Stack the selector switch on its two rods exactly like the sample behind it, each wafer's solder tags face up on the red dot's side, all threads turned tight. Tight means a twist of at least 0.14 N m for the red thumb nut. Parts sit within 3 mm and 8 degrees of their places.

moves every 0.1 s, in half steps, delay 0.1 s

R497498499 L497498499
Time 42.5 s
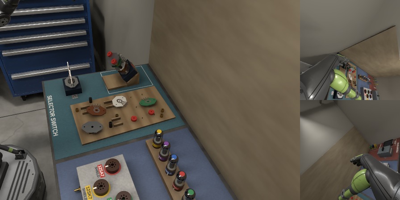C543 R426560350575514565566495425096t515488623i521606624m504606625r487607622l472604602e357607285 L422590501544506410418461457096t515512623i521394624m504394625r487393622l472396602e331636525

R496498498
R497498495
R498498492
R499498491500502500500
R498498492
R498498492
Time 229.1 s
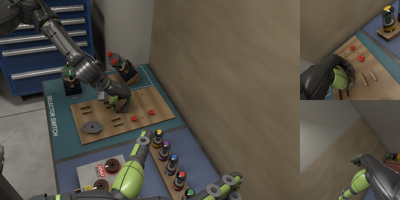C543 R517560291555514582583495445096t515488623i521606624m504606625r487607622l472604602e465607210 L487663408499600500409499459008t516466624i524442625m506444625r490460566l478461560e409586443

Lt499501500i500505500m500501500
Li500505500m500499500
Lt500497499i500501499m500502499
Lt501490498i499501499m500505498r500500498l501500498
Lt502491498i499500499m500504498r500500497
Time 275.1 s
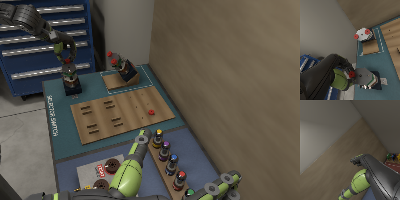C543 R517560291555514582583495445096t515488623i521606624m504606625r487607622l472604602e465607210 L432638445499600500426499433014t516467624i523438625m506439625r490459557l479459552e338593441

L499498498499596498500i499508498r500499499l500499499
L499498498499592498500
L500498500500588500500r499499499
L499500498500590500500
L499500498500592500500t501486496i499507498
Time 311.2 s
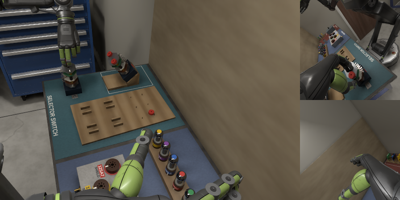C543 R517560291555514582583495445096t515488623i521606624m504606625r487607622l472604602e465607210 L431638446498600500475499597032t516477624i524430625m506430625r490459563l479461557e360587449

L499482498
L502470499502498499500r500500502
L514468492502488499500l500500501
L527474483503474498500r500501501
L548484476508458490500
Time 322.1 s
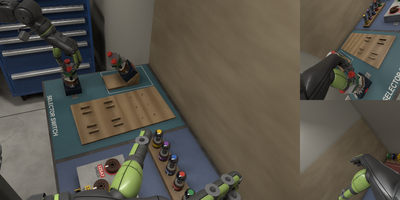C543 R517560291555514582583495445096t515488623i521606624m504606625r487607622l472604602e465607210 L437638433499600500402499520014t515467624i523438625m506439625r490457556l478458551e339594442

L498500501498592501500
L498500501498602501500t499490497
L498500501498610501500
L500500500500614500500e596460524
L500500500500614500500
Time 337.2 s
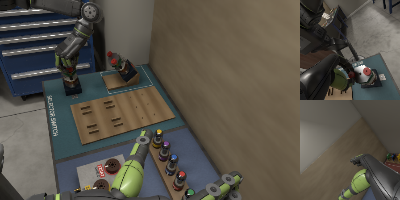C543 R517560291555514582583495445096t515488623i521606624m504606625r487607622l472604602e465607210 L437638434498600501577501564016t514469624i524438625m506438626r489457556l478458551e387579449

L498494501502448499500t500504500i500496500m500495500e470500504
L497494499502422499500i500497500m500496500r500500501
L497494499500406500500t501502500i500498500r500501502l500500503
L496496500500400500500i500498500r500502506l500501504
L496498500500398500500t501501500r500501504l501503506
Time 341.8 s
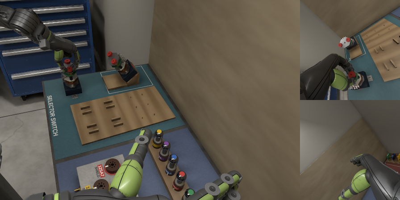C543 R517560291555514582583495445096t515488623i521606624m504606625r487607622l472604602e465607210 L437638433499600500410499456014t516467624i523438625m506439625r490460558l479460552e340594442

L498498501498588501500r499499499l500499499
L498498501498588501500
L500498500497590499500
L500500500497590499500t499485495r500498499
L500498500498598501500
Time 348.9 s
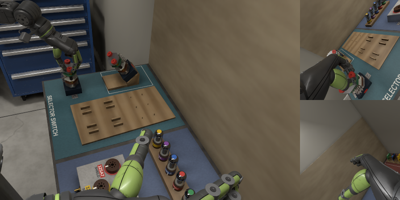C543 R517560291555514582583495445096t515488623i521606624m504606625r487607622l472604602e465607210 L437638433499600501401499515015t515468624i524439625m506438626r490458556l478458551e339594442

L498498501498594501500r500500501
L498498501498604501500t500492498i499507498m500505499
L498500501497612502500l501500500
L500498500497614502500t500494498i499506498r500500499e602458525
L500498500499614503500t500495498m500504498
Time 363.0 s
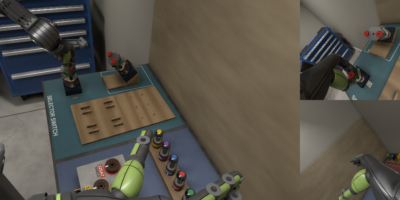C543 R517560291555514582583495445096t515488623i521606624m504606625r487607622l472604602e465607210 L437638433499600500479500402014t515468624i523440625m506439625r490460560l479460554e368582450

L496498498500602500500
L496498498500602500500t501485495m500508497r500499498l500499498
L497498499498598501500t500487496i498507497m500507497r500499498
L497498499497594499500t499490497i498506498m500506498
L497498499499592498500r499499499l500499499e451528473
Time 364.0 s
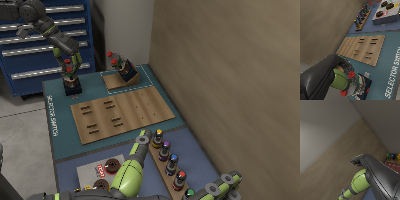C543 R517560291555514582583495445096t515488623i521606624m504606625r487607622l472604602e465607209 L437638433498600500407498538014t517468624i523439626m505439626r490457556l478458551e341593443

L497498499500600500500
L498498501500602500500t495491497i499506498m501504498
L498500501500604500500t495493497i500505498e590460521
L497498499500604500500t495494498i500505499m501503499
L497498499500604500500i499506498m500502499
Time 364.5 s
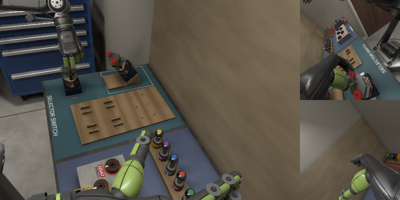C543 R517560291555514582583495445096t515488623i521606624m504606625r487607622l472604602e465606209 L437638433498600501475499597014t515468624i524438626m506440625r490457556l478458551e362584449

L496500498498604501500t498491497i498508497m500504498e596468505
L496498498500604500500t499491497
L497498499500604500500t500490497i499507498
L496498500501594502500t501487497i499509498
L498498501501572502500t500485495i499509497m500505498
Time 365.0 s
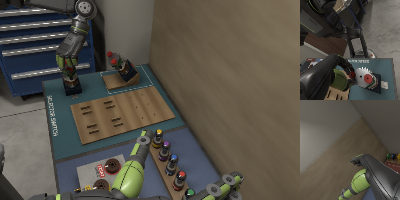C543 R517560291555514582583495445096t515488623i521606624m504606625r487607622l472604602e465606209 L437638433498600501563500578014t515469624i523438625m506441625r490457556l478458551e384579449

L498498501500544500500e529490494
L497498502500520500500t498487496m500503499
Lt498489496
hold
Li499509497m501502499
Lt499494499i499504499m500501500
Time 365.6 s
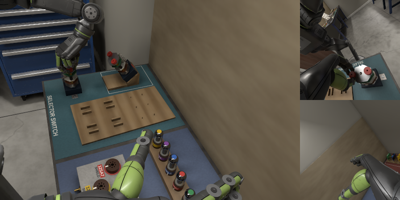C543 R517560291555514582583495445096t515488623i521606624m504606625r487607622l472604602e465607209 L437638433498600501577501563014t515468624i524438625m506441625r490457556l478458551e388577449

L497496502502500499500t500500501i499500500m499500500
L497494502502488499500t500502500i500498500m500498500
L497494502502468499500t500504500i500496500m500495500
L497496502502442499500t500506500i500494500m501491500r500501502l500501501
L496496500502416499500t500505500m501491500r501503503l501503503
L497496499499402498500i500498500m501495500r500502506l500501504e424512506
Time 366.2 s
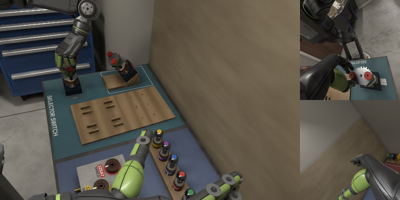C543 R517560291555514582583495445096t515488623i521606624m504606625r487607622l472604602e465607209 L437637434498600502547499588028t515474624i524431626m506432625r490459558l478459552e380579450

L497496499499398498500t500501500r500501504l500501503
L497498499499398498500r500500503l501501506
L497498499502400499500r500500502
L498498497502398499500r500500502
L498498497500398500500r500500502
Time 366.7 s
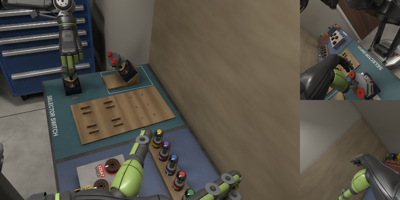C543 R517560291555514582583495445096t515488623i521606624m504606625r487607622l472604602e465607209 L437637433498600501456498590030t515476624i524431626m506431625r490460563l479461559e356586448

L498500497500400500500r500500502
L499500498500400500500r500500502
L499502498499408498500e442532474
L498502497499428498500
L501502497499456498500
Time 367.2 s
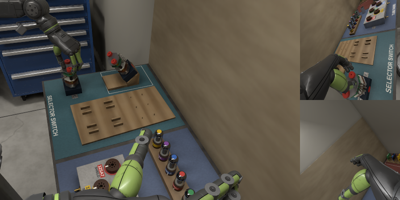C543 R517560291555514582583495445096t515488623i521606624m504606625r487607622l472604602e465607209 L436638433499600500404499527030t515475624i524431626m506431625r490460566l479461559e340595442

L502500499500480500500
L500500500
hold
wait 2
Lt500494500i500506500m500505500
Lt500490500m500510500
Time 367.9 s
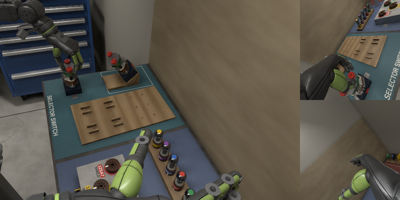C543 R517560291555514582583495445096t515488623i521606624m504606625r487607622l472604602e465607209 L437638432499600500402499518029t515475624i524431626m506431625r490460566l479461559e339595442

Lt500495500i500506500m500504500
Lt500496500i500505500m500505500
Lt501493498i499504499m500503499
Lt502480493i498510497m500510496r500499498l500499498
L500498500500502500500t502477491i498510496m499511495r500500497l501500497
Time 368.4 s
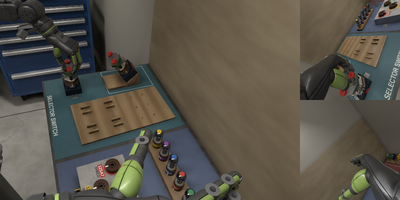C543 R517560291555514582583495445096t515488623i521606624m504606625r487607622l472604602e465607209 L437638432499600500402499518015t515468624i523439625m506438625r490460565l479461559e339595442

L500498500500512500500t502480492m499510495r500500497l501500497
L500498500500526500500t501481493m499511495r500500497l501500497
L500498500500542500500t501479492i498511496m500512495r500500497
L500498500500554500500t499482494i499509497m500510496r500500497l500500498
L500498500500560500500r500500497l500500498
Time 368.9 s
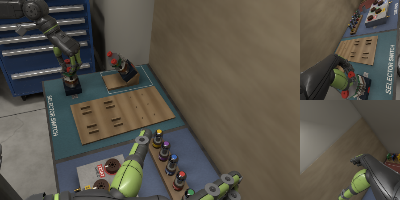C543 R517560291555514582583495445096t515488623i521606624m504606625r487607622l472604602e465607209 L437639433498600500411499546013t517467624i523439625m506439625r490460560l479461555e342593444

L499498498500562500500m500508497l500500498
L499498498500562500500t497480493i498511497m500508497r500499498l500499498
L499498498500562500500t495479492i498512496m500509496
L499498498500562500500t494478491r500499499l500499499
L499498498500560500500t493479492m501509496r499499499l500499499e553474510
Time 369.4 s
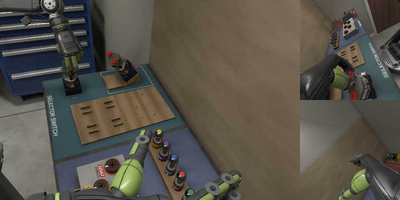C543 R517560291555514582583495445096t515488623i521606624m504606625r487607622l472604602e465607209 L436639433498600500449499586011t520466624i525440625m505440624r490459557l479460552e354588448

L499498498500550500500t493481492i497511496
L499498498500536500500t492481493i497510497m501508497r500499499l500499499
L499498498500520500500t491482493r500499499
Lm500507497r500498499
Lt490483494i499509497
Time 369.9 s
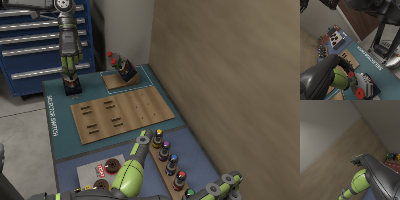C543 R517560291555514582583495445096t515488623i521606624m504606625r487607622l472604602e465606209 L436639433498600500475500597012t519467624i523441625m506439625r490458556l478458551e362584449

Lt490484494i499507497
Lt494489496i499505498m500506497
Lt498496499i499501500m500502499
Lt501501500i500499500m500499500
Lt500503500i500497500m500497500
Lt499505500i500495500m500495500
L500496500t497517500i501482500m500484500r500501502l500501504
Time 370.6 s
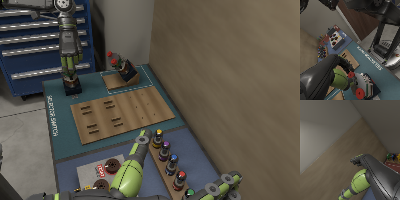C543 R517560291555514582583495445096t515488623i521606624m504606625r487607622l472604602e465606209 L436639433498600500475500597018t520470624i523438625m505436625r490457556l478458551e362584449

Lt496518500i500482500m501485500r500502506l500501503
Lt497513500i500488500r500502504l501502506
Lt498504500i500497500r500503504l500501503
Lr500502504l500500503
Ll500500502
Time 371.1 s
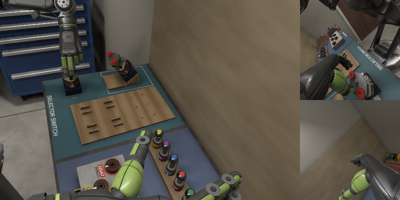C543 R517560291555514582583495445096t515488623i521606624m504606625r487607622l472604602e465606209 L437638433498600500475499597051t516486624i524420626m506421625r490460562l478460557e362584449

hold
L499494498r500499502l501500501
L499480498l501500501
L495460499502500499500
L479434501505500497500l500501501
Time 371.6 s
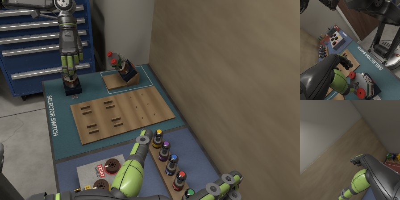C543 R517560291555514582583495445096t515488623i521606624m504606625r487607622l472604602e465606209 L437636433498600500475499597051t515486624i524420626m506421625r490460566l479460559e361584449

L458416504510500494500
L425420510519500489500
L399436514524500486500
L393462516526500484500e411568465
L402484515524500486500e426574463
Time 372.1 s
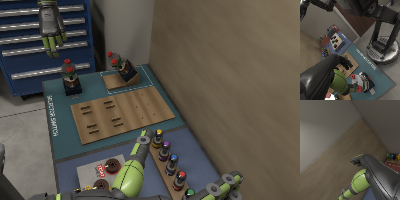C543 R517560291555514582583495445096t515488623i521606624m504606625r487607622l472604602e465606209 L420617436508598516474487596051t515486624i524420626m506421625r490460566l479461560e342593443

L432504511517500490500e451558469
L462516507511500496500
L485514502
hold
hold
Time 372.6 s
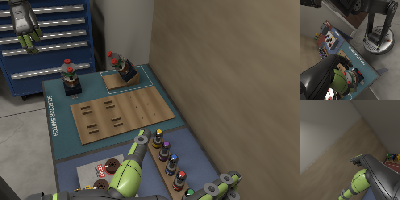C543 R517560291555514582583495445096t515488623i521606624m504606625r487607622l472604602e465607209 L407619439515595527473478594051t515486624i524420626m506421625r490460566l479461560e334602438

hold
hold
hold
hold
hold
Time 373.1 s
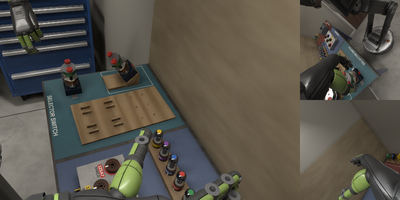C543 R517560291555514582583495445096t515488623i521606624m504606625r487607622l472604602e465607209 L407619439514595527473478594051t515486624i524420626m506421625r490460566l479461560e334602438

hold
hold
hold
hold
hold
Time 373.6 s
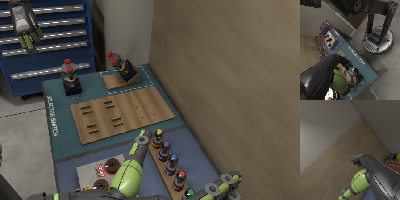C543 R517560291555514582583495445096t515488623i521606624m504606625r487607622l472604602e465607209 L407619439514595527473478594051t515486624i524420626m506421625r490460566l479461560e334602438

done
